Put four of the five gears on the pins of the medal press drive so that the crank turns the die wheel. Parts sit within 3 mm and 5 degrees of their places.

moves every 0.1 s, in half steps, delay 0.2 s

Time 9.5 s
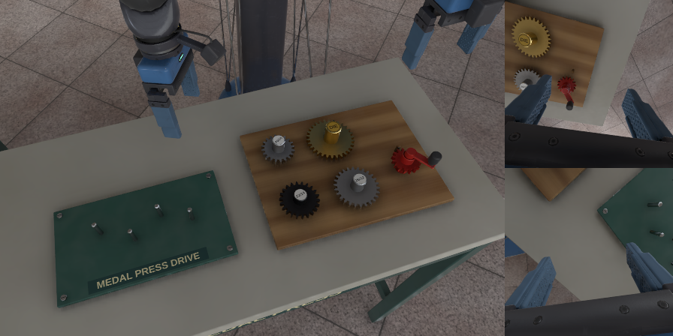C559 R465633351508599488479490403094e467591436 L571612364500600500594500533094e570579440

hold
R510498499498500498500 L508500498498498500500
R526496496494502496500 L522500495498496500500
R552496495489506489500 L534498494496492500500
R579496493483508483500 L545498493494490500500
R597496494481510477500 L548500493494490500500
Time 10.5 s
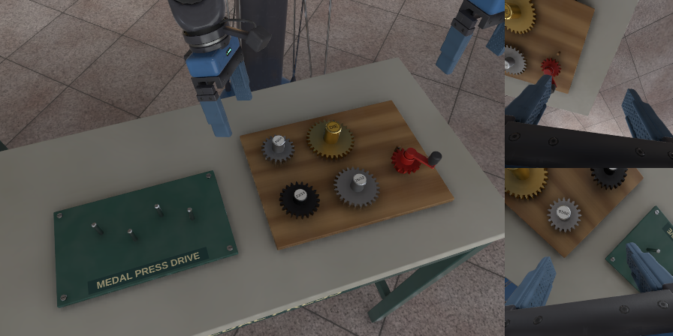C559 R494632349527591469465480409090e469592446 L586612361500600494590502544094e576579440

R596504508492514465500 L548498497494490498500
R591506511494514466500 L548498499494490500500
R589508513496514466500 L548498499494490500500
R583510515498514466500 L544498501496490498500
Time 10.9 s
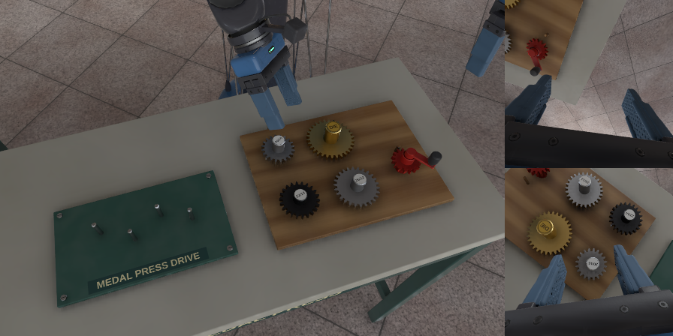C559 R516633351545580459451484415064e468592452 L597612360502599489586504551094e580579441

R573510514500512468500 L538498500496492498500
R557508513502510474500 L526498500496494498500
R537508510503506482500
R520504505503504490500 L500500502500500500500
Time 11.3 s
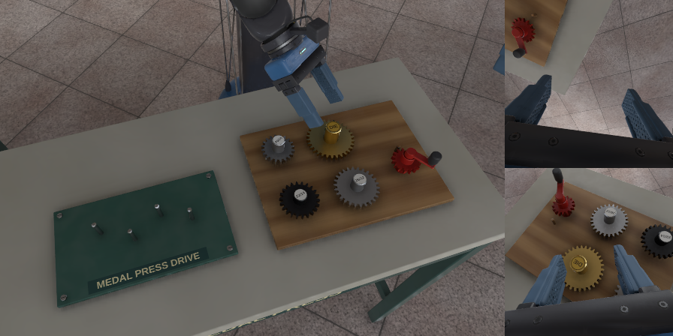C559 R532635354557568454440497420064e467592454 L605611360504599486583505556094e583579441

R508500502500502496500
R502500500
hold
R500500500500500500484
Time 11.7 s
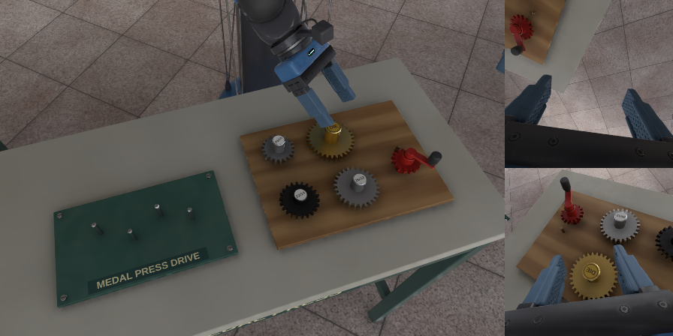C559 R535636355560566454439500421064e467592455 L605611360504599486583505556094e583579442

R500510500
R504528500
R506546500
R508558500500498500500
R506554500
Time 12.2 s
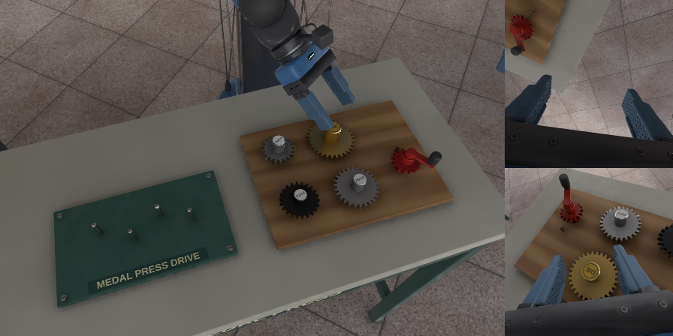C559 R535640354560566454439500421050e468592454 L605611360504599486583505556094e583579442

R504540498
R502524500
R500510502
hold
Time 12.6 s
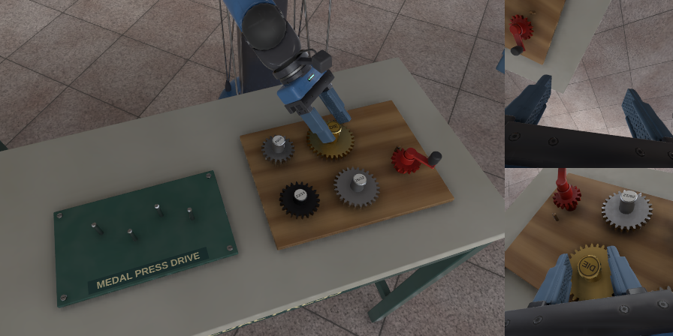C559 R537651354560566455440500420048e469592451 L605611360504599486583505556094e583579442

R498498500500500500460
R498498500500500500460
R500500500500500500460
hold
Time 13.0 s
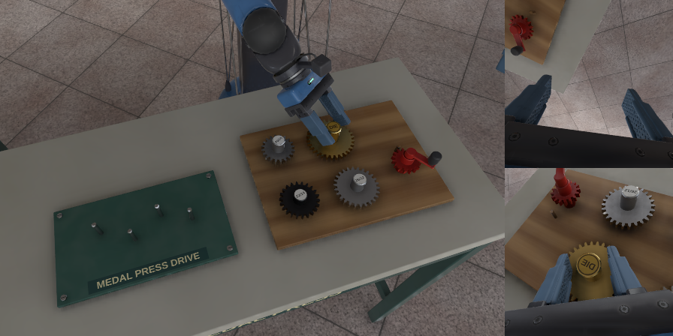C559 R536651354560566455440500420048e469592451 L605611360504599486583505556094e583579442

hold
R500498500500500500466
hold
R500488500
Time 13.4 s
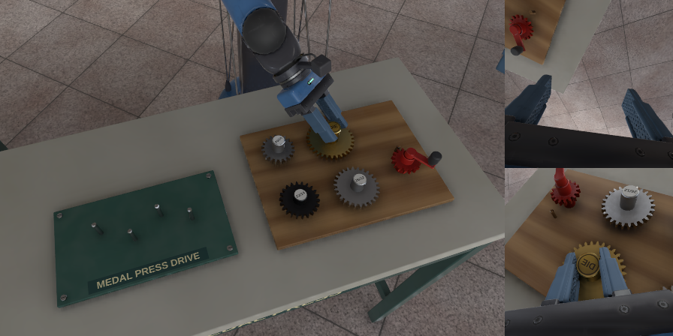C559 R536651354560566455440500420029e469592451 L605611360504599486583505556094e583579442

R500472500
R492448498498502500500
R476426495498506498500
R451426483500512498500 L500498502
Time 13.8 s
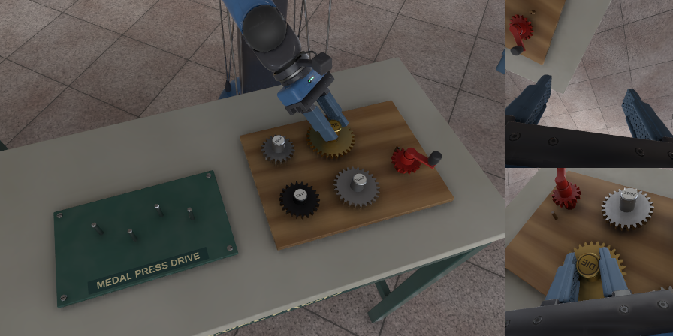C559 R536648354560566455440500420029e468592453 L605612360504599486583505556094e583579442

R421444473500518500500
R402464466498522500500
R396478462498526500500
R394488462500526500500
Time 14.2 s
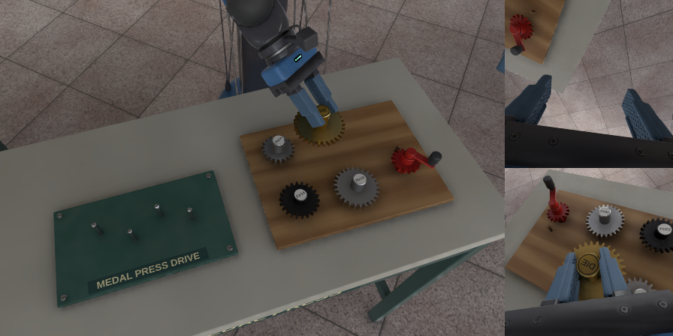C559 R523635350555566449432500427029e467592457 L605611360504599486583505556094e583579441

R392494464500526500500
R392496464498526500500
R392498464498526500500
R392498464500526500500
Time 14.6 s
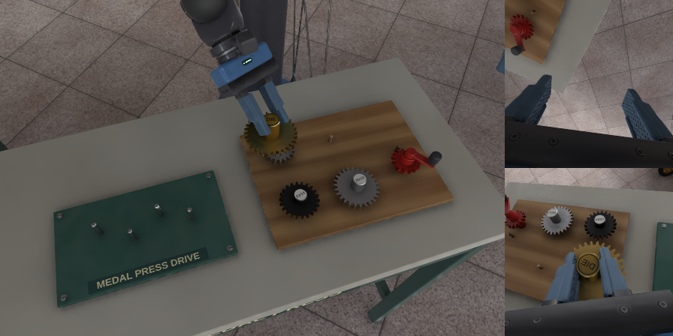C559 R499633342544566439419500442029e468592457 L605612360504599486583505556094e583579441

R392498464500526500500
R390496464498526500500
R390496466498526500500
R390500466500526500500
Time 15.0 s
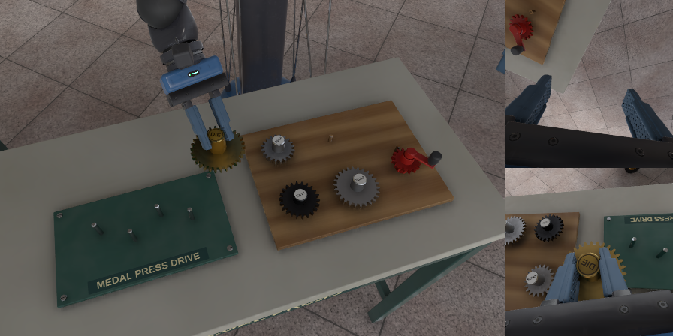C559 R476633333532566432409501458029e468592452 L605611360504599486583505556094e583579441

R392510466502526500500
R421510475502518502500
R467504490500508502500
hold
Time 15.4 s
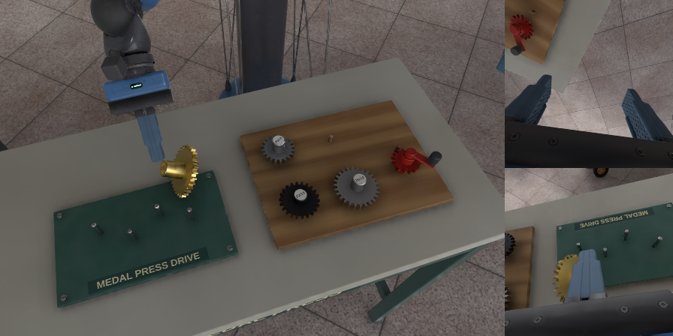C559 R453633326519566427403501475000e466592444 L605611360504599486583505556094e583579442

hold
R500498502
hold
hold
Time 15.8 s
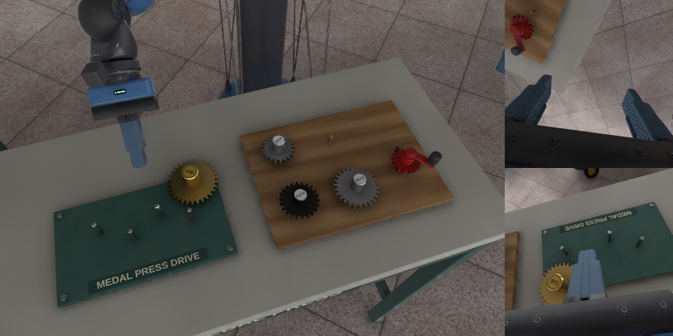C559 R451634325517566427403500477000e466592444 L605611360504599486583505556094e583579441

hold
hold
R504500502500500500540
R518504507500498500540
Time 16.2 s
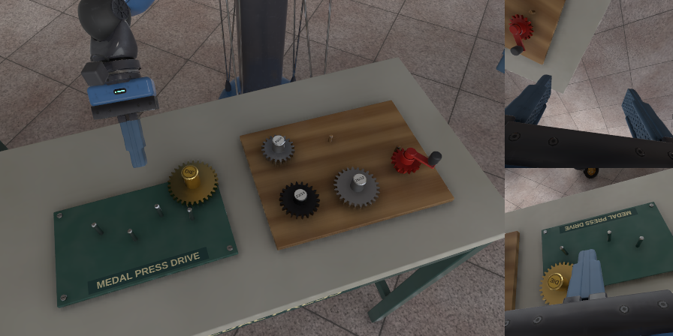C559 R450634325517566427403500477000e466592444 L605611360504599486583505556094e583579441

R533510516500494500540
R553518525500492500540
R566524532500490500540
R559520527500492500540
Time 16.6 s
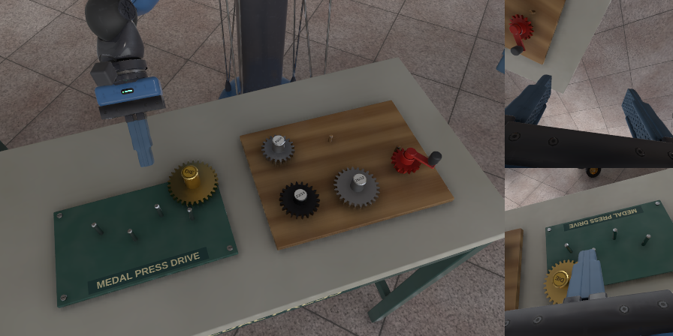C559 R456635328519566427403500475000e467592448 L605611360504599486583505556094e583579441

R541514520500494500540
R519508511500496500540
R506502502500498500534
hold
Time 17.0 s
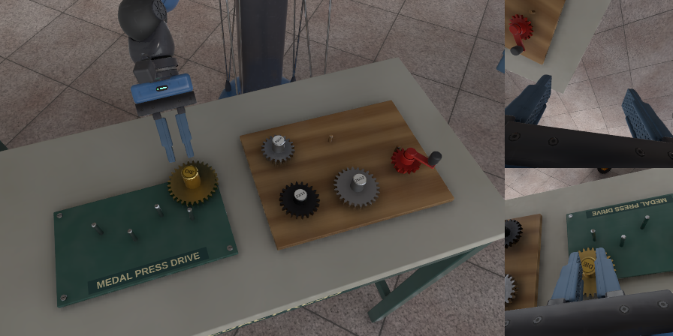C559 R467640333523566428405500469035e469592453 L605611360504599486583505556094e583579441

hold
hold
hold
R502514494498502500486
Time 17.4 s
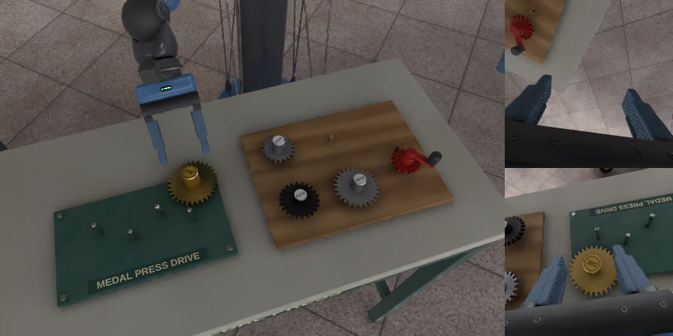C559 R467640333523566429405500469061e468592453 L605611360504599486583505556094e583579441

R505528488
R505538486
R503544486
R502542492
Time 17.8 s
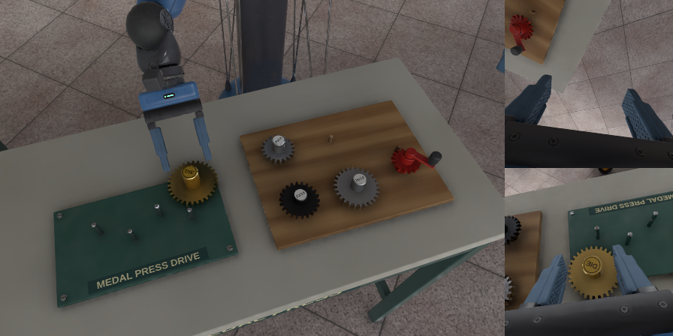C559 R468645331523565428405500470058e468592451 L605611360504599486583505556094e583579441

R502530496500500498500
R500516500
hold
hold
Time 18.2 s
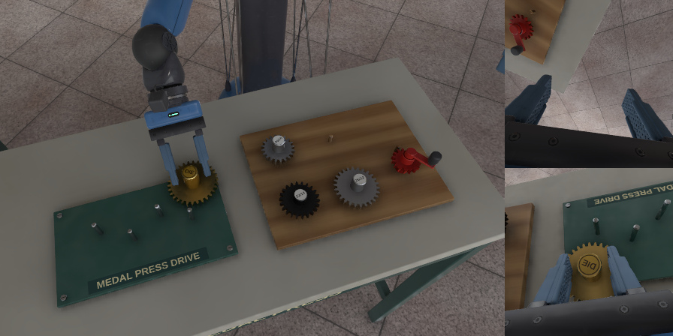C559 R468652329523565428405501470047e468592448 L605611360504599486583505556094e583579441

R500498502500500500460
R500500500500500500460
R500500500500500500460
hold
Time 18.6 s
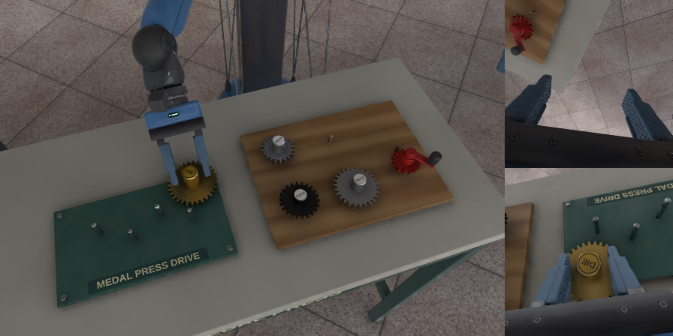C559 R468652330523565428405500470047e468592448 L605611360504599486583505556094e583579441

R500498500500500500466
hold
R500496502
R500482502
R498464500
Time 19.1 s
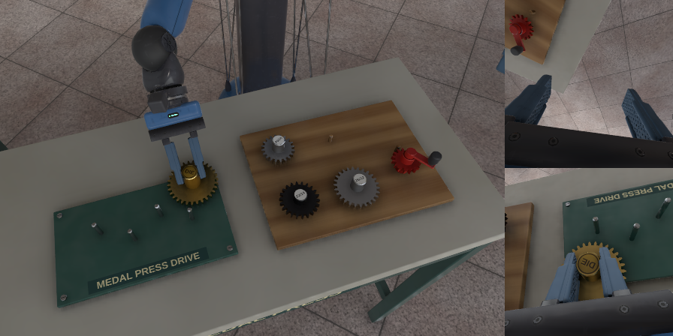C559 R468652329524565428405501470029e468592448 L605611360504599486583505556094e583579441

R482444495498504500500
R460436492500508500500
R431448482500512500500
R407470475498518500500
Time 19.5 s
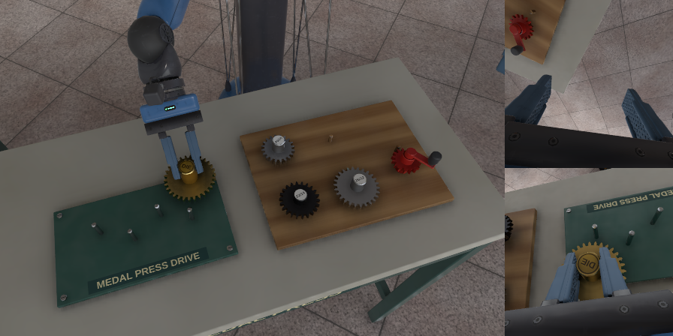C559 R466644329522566428404501472029e468592449 L605612360504599486583505556094e583579441

R399488474498520500500
R407496477500518500500
R429496482500512500500
R455496489498508502500
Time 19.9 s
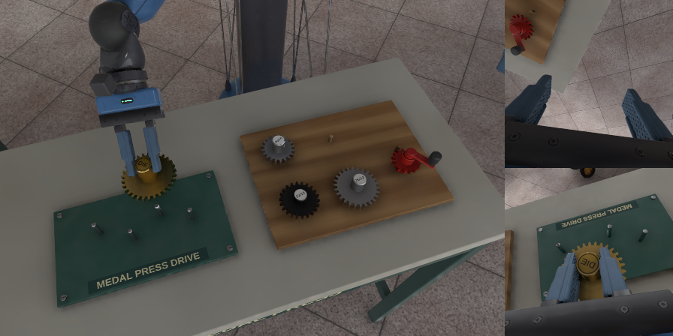C559 R446639324513566426401501484029e464592442 L605611360504599486583505556094e583579441

R480496499
R496494502500502500500
hold
hold
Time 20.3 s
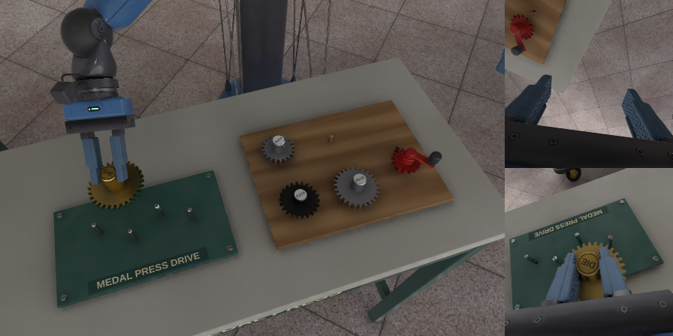C559 R437639322508566425401500489029e463591439 L605611360504599486583505556094e583579441

R495492490498500500500
R487488475
R477488455498502500500
R470494438
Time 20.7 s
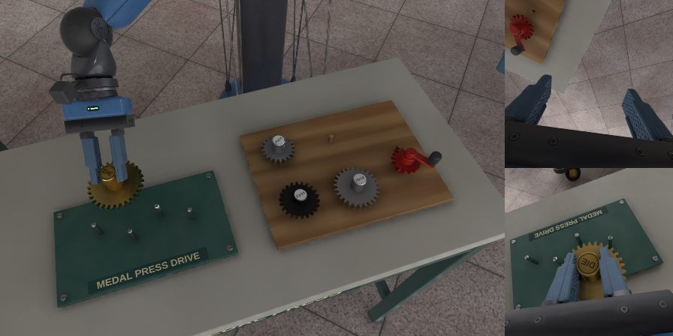C559 R436638320508565425401500489029e462591436 L605611360504599486583505556094e583579441

R469502440498502500500
R475510454
R487514477
R496516496
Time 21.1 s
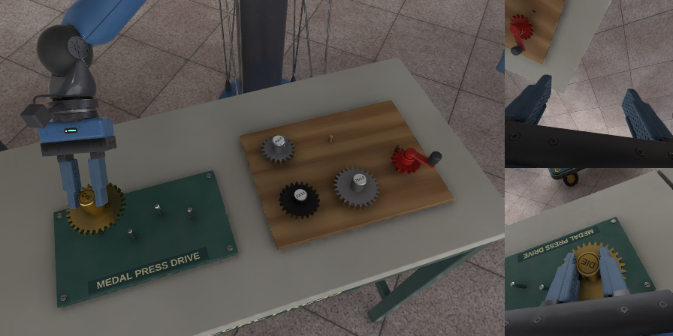C559 R430639307508565424400501491029e456587423 L605612360504599486583505556094e583579441

R502518506
R502516504
R500522502
R500528502
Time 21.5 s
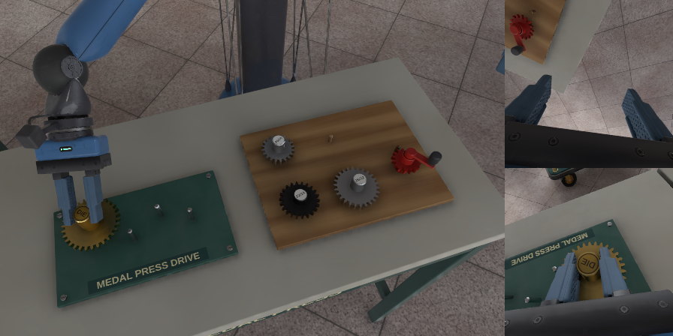C559 R429644305507565424400501491029e455586421 L605611360504599486583505556094e583579441

R500528502
R500522502
R500514502
R500510502
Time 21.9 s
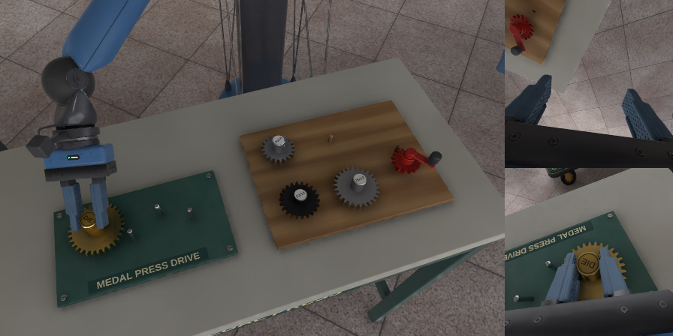C559 R429650305507565424400501491029e454585419 L605612360504599486583505556094e583579441

hold
hold
R500502500500500500517
hold
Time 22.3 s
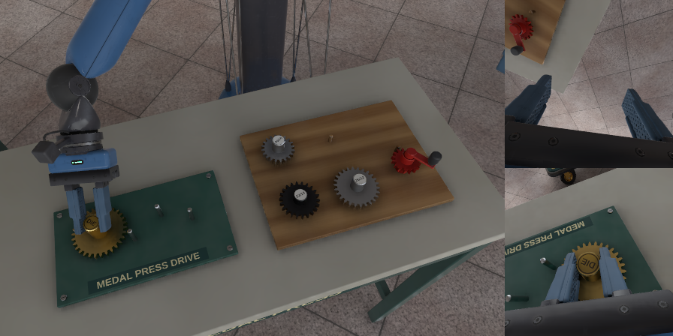C559 R429652305507564424400500491029e454585418 L605611360504599486583505556094e583579441

hold
hold
hold
hold
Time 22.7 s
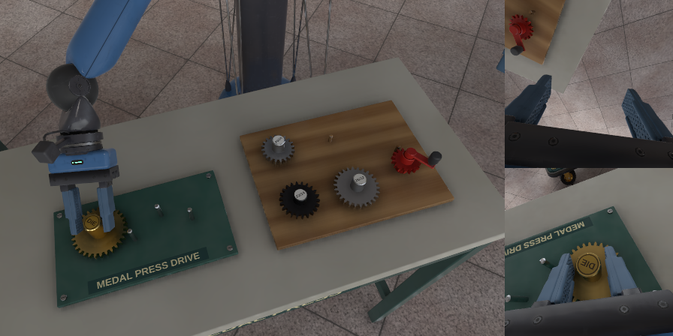C559 R429652305507564424400500491046e454584418 L605611360504599486583505556094e583579442

R502496502
R502482506
R501466510500500500512
R509446511500498500500
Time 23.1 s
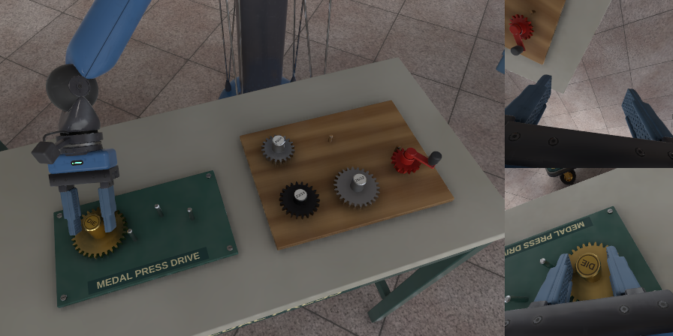C559 R429651305507564424400500491046e454585419 L605611360504599486583505556094e583579441

R527432510500496500500
R561448514500488500500
R591476517500482500500
R605494518498480500500
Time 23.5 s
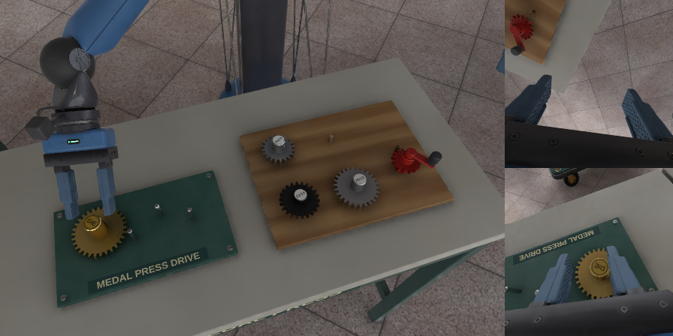C559 R436639308511564424401500486058e458588426 L605611360504599486583505556094e583579441

R607498518498478500500
R607500518500478500500
R607500518500478498500
R607500520498478498500
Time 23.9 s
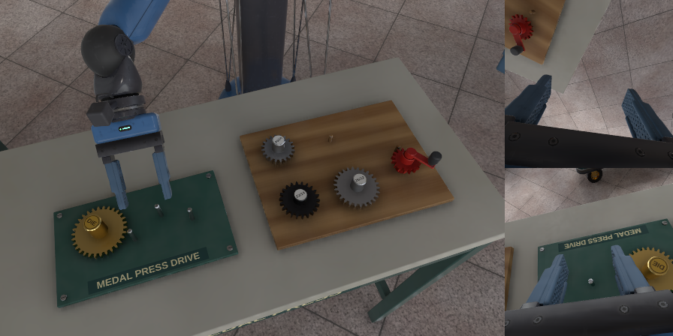C559 R460638312522564427404499471058e464590433 L605611360504599486583505556094e583579441

R605498520498480500500
R605500522500480500500
R607498520500478498500
R607500520500478498500
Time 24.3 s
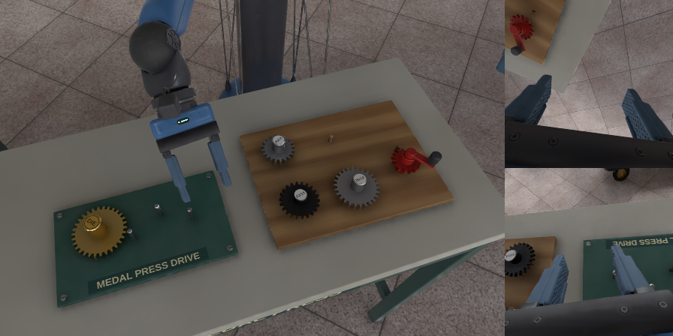C559 R484638317533564431410500456058e468591437 L605611360504599486583505556094e583579441

R605500520500478500500
R605500522498478500500
R605498522498480498500
R605498522500480498500
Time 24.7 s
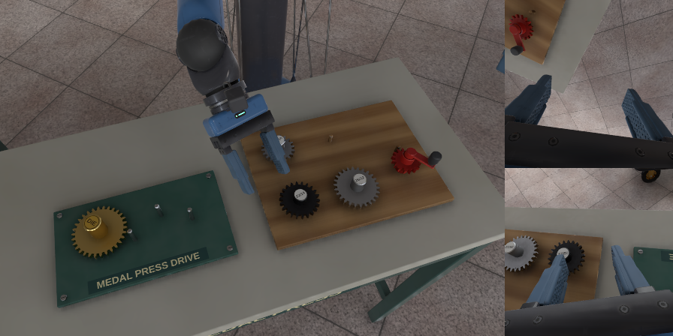C559 R508638321544563437419499442058e470591437 L605611360504599486583505556094e583579441

R605498520500478500500
R599498518500480500500
R589500519500482498500
R567498514500486498500
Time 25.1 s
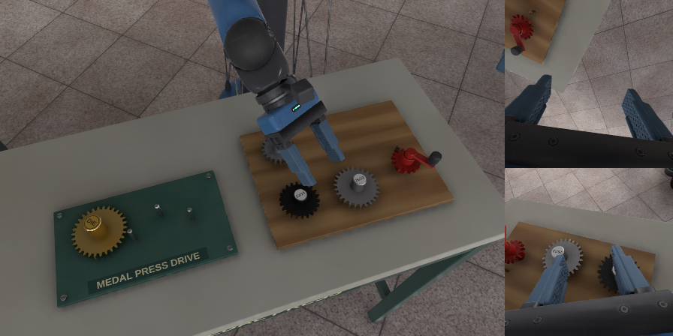C559 R531638326554563444428499430058e474590434 L605611360504599486583505556094e583579441

R543498511500490500500
R520498505
R504500502
hold
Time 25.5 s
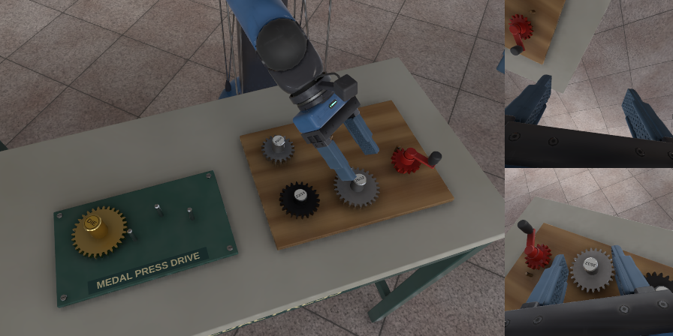C559 R542638328558563448434499425058e477590431 L605611360504599486583505556094e583579441

hold
R504514496500500500484
R510528493
R513538489
R511546491
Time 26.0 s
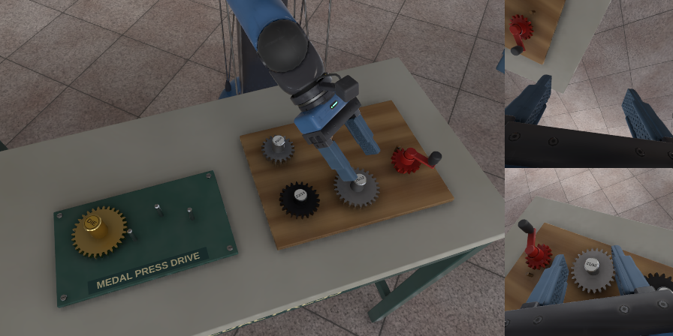C559 R542640327558563448434500425058e478589430 L605611360504599486583505556094e583579441

R506540494
R502530498
R500516500500498500500
hold
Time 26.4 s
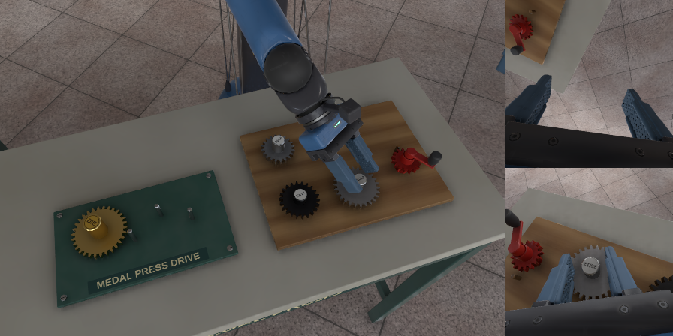C559 R544649326558563448434500425042e480588425 L605612360504599486583505556094e583579441

hold
R500498500500500500460
R500500500500500500460
R500500500500500500460
